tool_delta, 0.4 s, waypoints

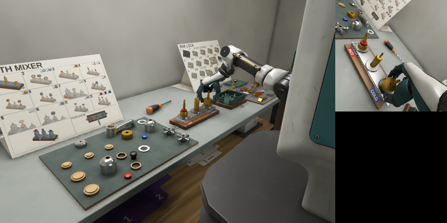R 197 368 999, 1 100 0, -95 1 31, 40, tips 15 19 124, 23 74 125, 6 74 125, -9 40 65, -22 39 58. Base. Camera 434, 1 39 92, 100 -2 0

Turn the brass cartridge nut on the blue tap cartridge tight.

R501501500500501516480t500508499i500496499m500494499r500500500l501499501 B500500500
